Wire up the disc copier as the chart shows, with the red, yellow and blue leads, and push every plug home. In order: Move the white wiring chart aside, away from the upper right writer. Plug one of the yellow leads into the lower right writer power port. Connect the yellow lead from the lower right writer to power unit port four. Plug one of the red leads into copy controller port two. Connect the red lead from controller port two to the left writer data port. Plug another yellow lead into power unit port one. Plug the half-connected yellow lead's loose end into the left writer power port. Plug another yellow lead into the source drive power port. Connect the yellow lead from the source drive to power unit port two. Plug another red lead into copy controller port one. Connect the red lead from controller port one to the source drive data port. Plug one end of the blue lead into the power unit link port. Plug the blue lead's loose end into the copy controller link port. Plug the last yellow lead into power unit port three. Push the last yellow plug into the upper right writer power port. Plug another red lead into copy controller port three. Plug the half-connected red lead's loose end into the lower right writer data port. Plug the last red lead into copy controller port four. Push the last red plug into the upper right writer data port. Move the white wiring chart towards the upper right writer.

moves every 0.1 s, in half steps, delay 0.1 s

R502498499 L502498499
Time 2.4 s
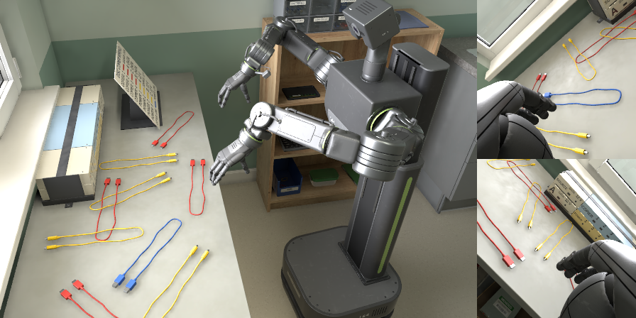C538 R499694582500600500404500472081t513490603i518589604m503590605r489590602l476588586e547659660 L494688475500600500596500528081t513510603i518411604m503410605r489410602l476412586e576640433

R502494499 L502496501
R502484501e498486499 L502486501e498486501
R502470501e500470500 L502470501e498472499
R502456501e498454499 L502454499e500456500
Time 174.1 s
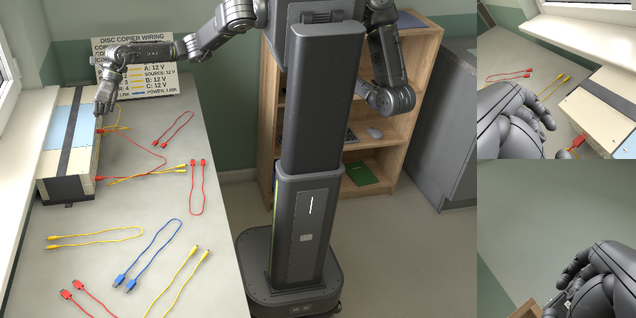C538 R569684646459549577454416530012t514522590i514557591m505536562r492533556l482533550e624667539 L387685551470595506509497600013t514478591i514443591m505464563r492467555l482467550e465656613

hold
hold
hold
hold
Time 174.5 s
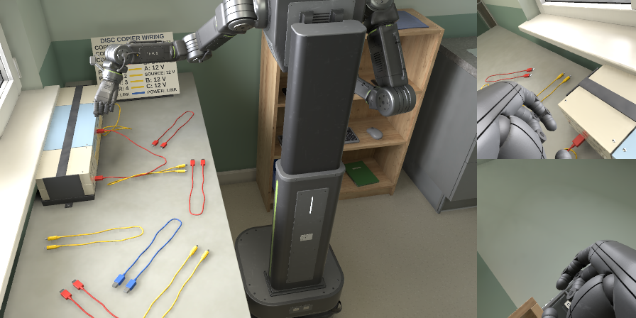C538 R569684646459549577454416529012t514522590i514557591m505536562r492533556l482533550e624667539 L387686551470595506509497600013t514478591i514443591m505464563r492467555l482467550e465656613

hold
L508504499500508500500
L516512499500518500500
L524528498500530500500
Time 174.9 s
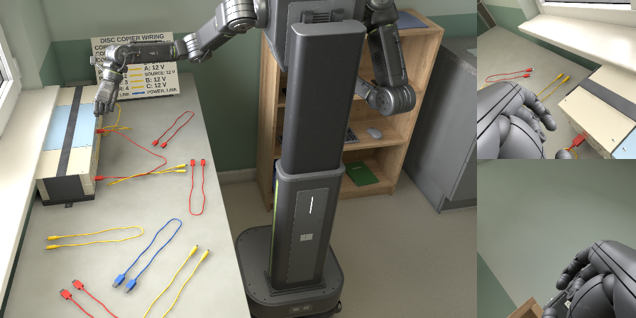C538 R569684646459549577454416530012t514522590i514557591m505536562r492533556l482533550e624667539 L387686551470595506510497599013t514478591i514443591m505464563r492467555l482467550e465656613

L528542498502540502500
L528552498502544502500
L528554498502544502500
L528556498500544502500
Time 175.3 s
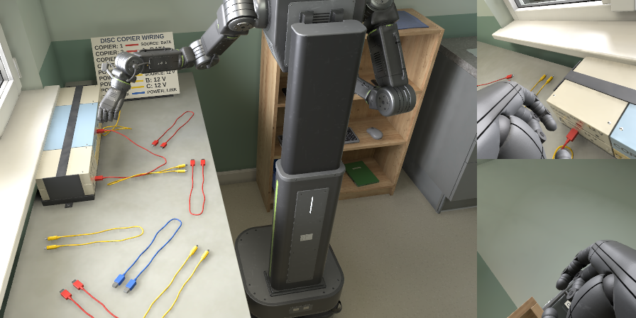C538 R569684646459549577454416530012t514522590i514557591m505536562r492533556l482533550e624667539 L391693551472595513532496595013t514478591i514443591m505464563r492467555l482467550e472662611

L528556498500544500500
L526556498500544500500
L526556500502544500500
L526558500502546502500
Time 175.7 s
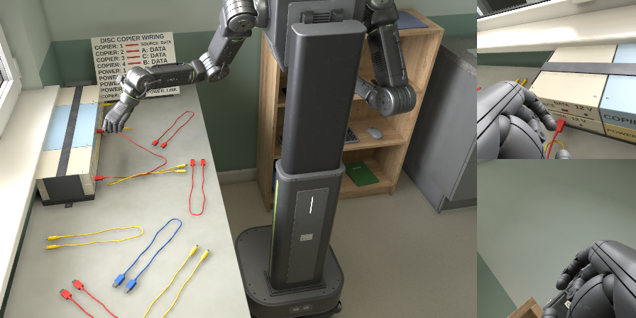C538 R569684646459549577454416530012t514522590i514557591m505536562r492533556l482533550e624667539 L396704552477595520557496582013t514478591i514443591m505464563r492467555l482467550e481671604

L526558500502546502500
L526558500502544502500
L524556500502544502500
L522554500502542500500
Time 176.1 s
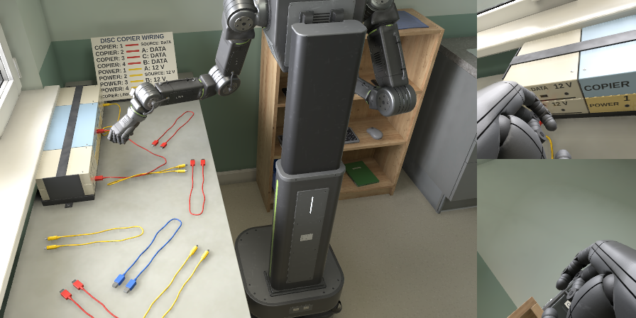C538 R569684646459549577454416529012t514522590i514557591m505536562r492533556l482533550e624667539 L401714552483595527578497562013t514478591i514443591m505464563r492467555l482467550e490678593

L520546500502538500500e524518448
L516524497502536500500e514512455
L512500495502536502500e506510454
L511486489502538502500
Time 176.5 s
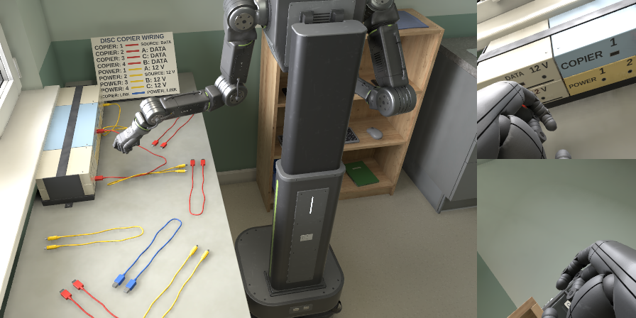C538 R569684646459549577454416529012t514522590i514557591m505536562r492533556l482533550e624667539 L404723552490595531591496540013t514478591i514443591m505464563r492467555l482467550e495682583

L513482485502540502500
L516484481502542500500
L516488479502544500500
L516490479502544500500e502500420
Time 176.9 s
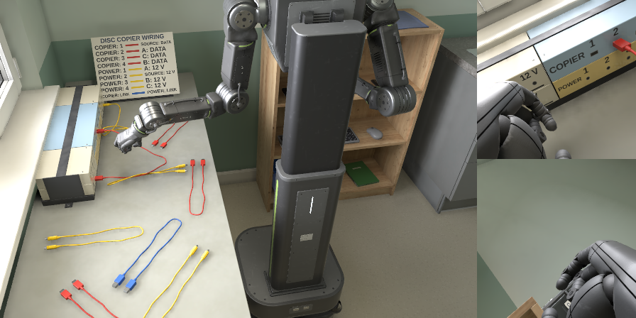C538 R569684646459549577454416529012t514522590i514557591m505536562r492533556l482533550e624667539 L407720550497594533599497516013t514478591i514443591m505464563r492467555l482467550e496684572

L518492479502544500500e507496410
L520492480502544500500e510492404
L520494480502544500500e508488406
L520496480502544502500e505482408
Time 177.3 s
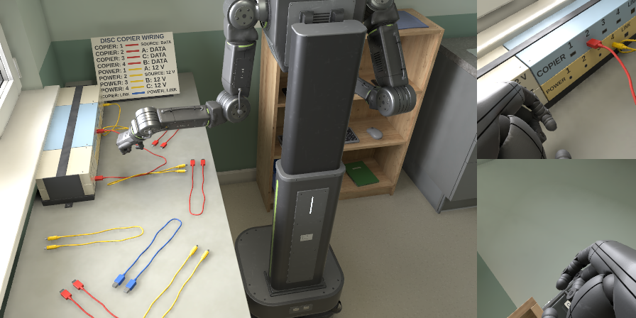C538 R569684646459549577454416529012t514522590i514557591m505536562r492533556l482533550e624667539 L410719546506594533599497488013t514478591i514443591m505464563r492467555l482467550e497683557

L520496480502544500500e501478412
L518498479502544500500e497474417
L518500479502542500500e492470423
L520502482502542500500e490466425
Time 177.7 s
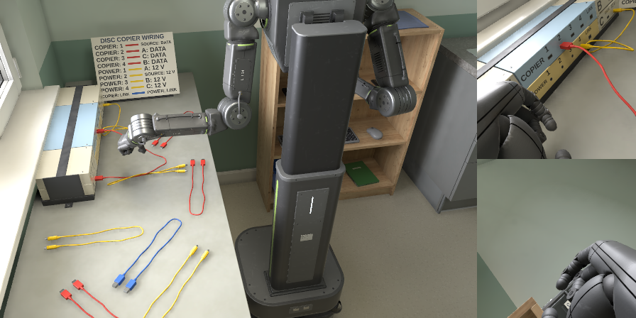C538 R569684645459549577454416529012t514522590i514557591m505536562r492533556l482533550e624667539 L414718542515594530592498461013t514478591i514443591m505464563r492467555l482467550e498680541

L520504482502544500500e488462427
L520506482500544500500e484460430
L518508481500544502500e479458436
L515512483502542502500e475456442
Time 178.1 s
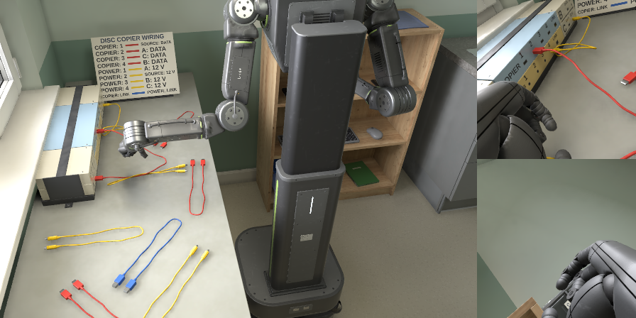C538 R569684645459549577454416529012t514522590i514557591m505536562r492533556l482533550e624667539 L418719538523594526578499437013t514478591i514443591m505464563r492467555l482467550e495673527

L515516485502542500500e468456449
L513520489500542500500e461458459
L511520493500542500500e456462468
L506518496500536502500e458470479
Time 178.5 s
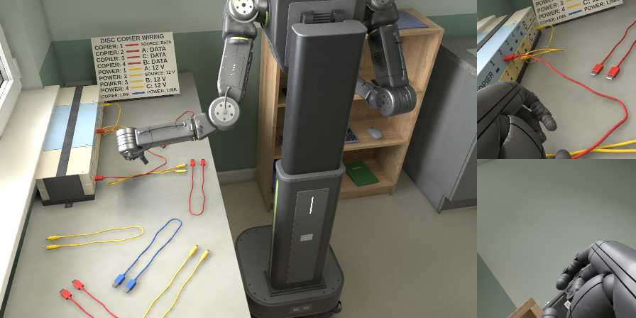C538 R569684645459549577454416529012t514522590i514557591m505536562r492533556l482533550e624667539 L420722535528594520558500418013t514478591i514443591m505464563r492467555l482467550e490665518

L504514498500528500500e465478487
L502508500500516500500e478488494
Le490494497
hold
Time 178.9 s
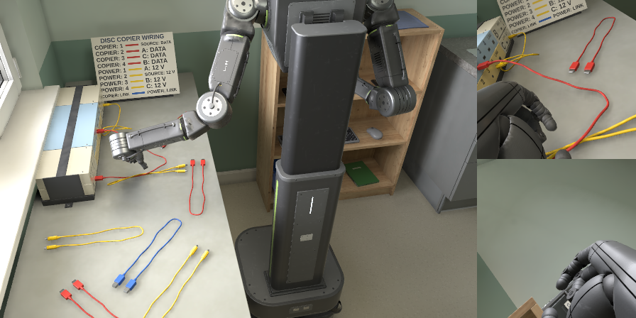C538 R569684645459549577454416529012t514522590i514557591m505536562r492533556l482533550e624667539 L421725534531594514541500409013t514478591i514443591m505464563r492467555l482467550e483661515

hold
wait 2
L502500504
hold
hold
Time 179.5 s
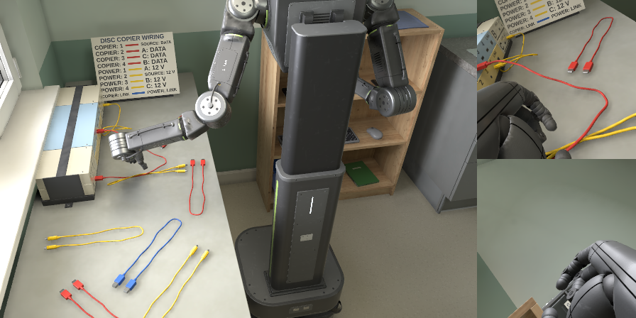C538 R569684645459549577454416529012t514522590i514557591m505536562r492533556l482533550e624667539 L421726534531594514541500409013t514478591i514443591m505464563r492467555l482467550e483660515

hold
B501500500
B509497501
B523491501
B536486502
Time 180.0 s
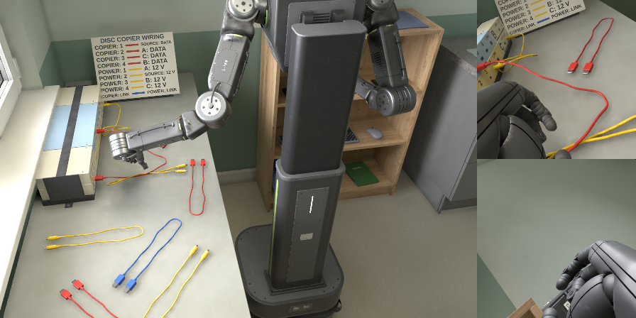C538 R569683647459549577454416529012t514522590i514557591m505536562r492533556l482533550e624667540 L421726536531594515541500409013t514478591i514443591m505464563r492467555l482467550e483661516

B543484503
L503496512 B543485503
B534488502
B518493501
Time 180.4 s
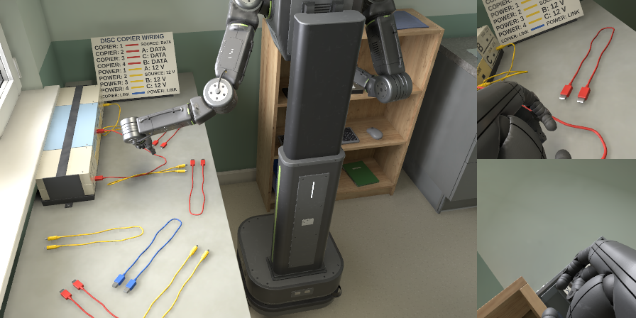C538 R573684669459550576454416530012t514522590i514557591m505536562r492533556l482533550e628667559 L426725556531594514542499409013t514478591i514443591m505464563r492467555l482467550e487661534

hold
hold
hold
hold
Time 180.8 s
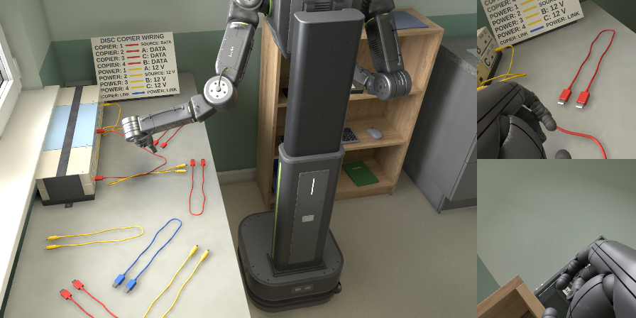C538 R573683669459549577454416529012t514522590i514557591m505536562r492533556l482533550e628666563 L426726556531594515542500409013t514478591i514443591m505464563r492467555l482467550e488661538

hold
hold
hold
hold
